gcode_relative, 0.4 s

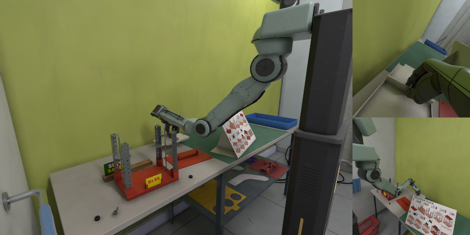R 749 -70 79, 17 -9 -98, -6 -99 8, 0, tips 20 46 148, 30 65 150, 9 64 149, -13 49 72. Base. Camera -204 792 528, 70 -67 -24, -70 -72 -2

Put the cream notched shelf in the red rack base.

G91 G1 X0.3 Y-0.1 Z34.3
M100 (thumb) -0.9 0.0 0.6
M100 (ring) 0.0 1.2 -3.1
